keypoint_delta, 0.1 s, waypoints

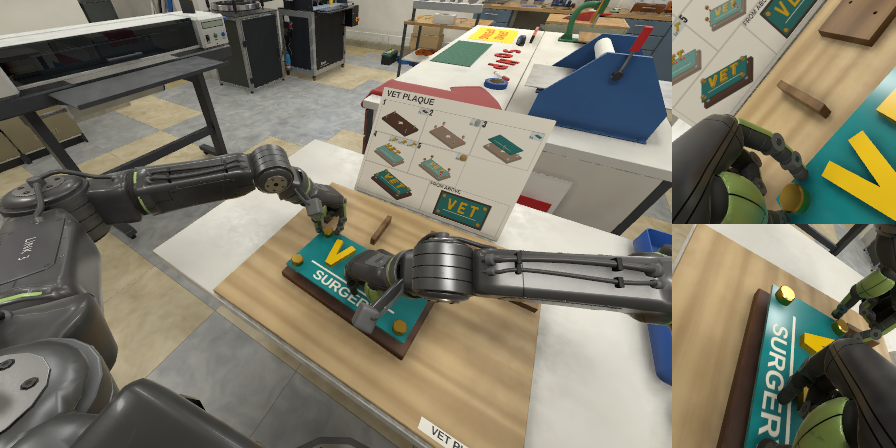R 50 457 268, 0 100 1, -60 -1 80, 19, tips 16 23 124, 15 70 125, 6 44 74, -10 40 66, -21 39 60. L -18 454 448, -1 100 0, -80 0 -60, 6, tips -1 -32 124, 31 -61 126, 6 -45 69, -10 -42 62, -21 -41 56. Base. Camera 528, 0 70 71, 100 0 0

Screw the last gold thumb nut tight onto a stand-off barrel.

R500514499498501503504501496t501503501i500502501m500500500r500500500l500500499 L500502500491499493510499507t515508500i485492500m500500499r500500500l500500499 B500500500
